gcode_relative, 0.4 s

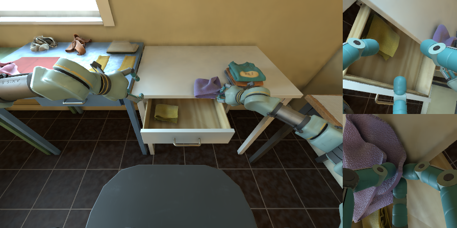R 661 -268 813, 80 19 -58, -56 -13 -82, 9, tips 0 -14 145, 10 6 144, -10 6 144. L 524 142 961, 69 -33 -64, 58 -27 77, 56, tips 0 35 147, 31 -18 147, -32 -18 147. Base. Head 0 49. Camera 103 0 1293, 66 0 -75, 0 -100 0

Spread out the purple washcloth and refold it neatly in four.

T1 G91 G1 X1.7 Y0.0 Z2.8 A0.0 B0.0 C0.0 S0.1
T1 M100 (thumb) 0.0 4.3 -2.2
T1 M100 (index) -4.2 -2.6 -2.8
T1 M100 (middle) 3.9 -2.5 -2.7
T2 G91 G1 X0.0 Y0.0 Z0.0 A0.0 B0.0 C0.0 S55.7
